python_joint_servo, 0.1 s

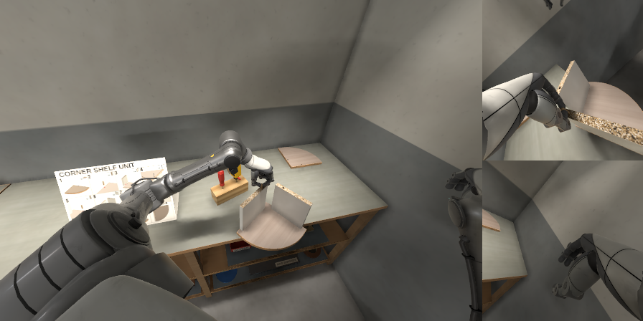R joints 36 23 -12 121 4 -92 21, 691 -252 360, 42 -13 -90, 91 9 41, 48, tips 13 19 134, 25 83 135, 7 83 136, -11 84 131. L joints 20 50 -15 126 65 -76 -4, 556 255 205, 4 -4 -100, -62 78 -6, 0, tips 18 -41 122, 19 -60 124, 7 -49 68, -11 -46 60. Torso joints 826. Base. Head 36 39. Camera 126 51 716, 63 45 -63, 58 -81 0
right.servo_j([0.625, 0.394, -0.216, 2.107, 0.076, -1.610, 0.359])
right.gripper.move(0.048)
right.move_thumb(0.013, 0.019, 0.134)
right.move_index(0.025, 0.083, 0.135)
right.move_middle(0.007, 0.083, 0.136)
right.move_ring(-0.011, 0.084, 0.131)
left.servo_j([0.344, 0.879, -0.264, 2.205, 1.141, -1.324, -0.072])
left.gripper.move(0.000)
left.move_thumb(0.018, -0.041, 0.122)
left.move_index(0.019, -0.060, 0.124)
left.move_middle(0.007, -0.049, 0.068)
left.move_ring(-0.011, -0.046, 0.060)
torso.move(0.826)
base.move(0.000, 0.000, 0.000)
head.move(0.621, 0.676)

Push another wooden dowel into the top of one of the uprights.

right.move_ring(-0.011, 0.083, 0.131)
left.servo_j([0.340, 0.879, -0.264, 2.207, 1.139, -1.322, -0.072])
left.move_thumb(0.017, -0.049, 0.119)
left.move_index(0.021, -0.052, 0.120)
left.move_middle(0.007, -0.048, 0.068)
head.move(0.619, 0.676)
